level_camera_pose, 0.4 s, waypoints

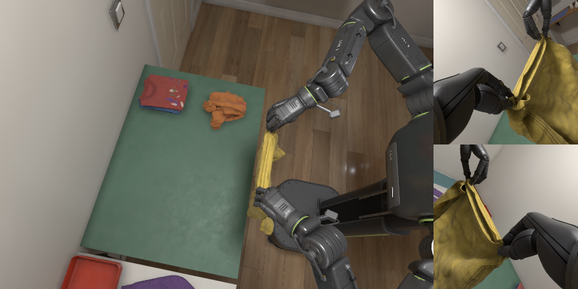R 218 705 322, -26 95 -15, -84 -30 -46, 1, tips 10 32 105, 14 45 106, 4 46 107, -11 39 103, -23 40 92. L 179 705 120, -19 95 24, 60 31 -74, 0, tips 11 -37 104, 20 -47 106, 3 -49 105, -10 -39 101, -24 -42 91. Base. Camera 1155, 6 93 36, 100 -7 0
R555676331474595485416470454001t500500500i500500500m500500500r500500500l500500500 L545676280481595524560531426000t500500500i500500500m500500500r500500500l500500500 B500500500

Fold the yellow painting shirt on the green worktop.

R557675331473595485417469453000t505524491i503486494m500492496r500499500l501501500 L547675280481595524559531425000t504484493i497513495m500504498
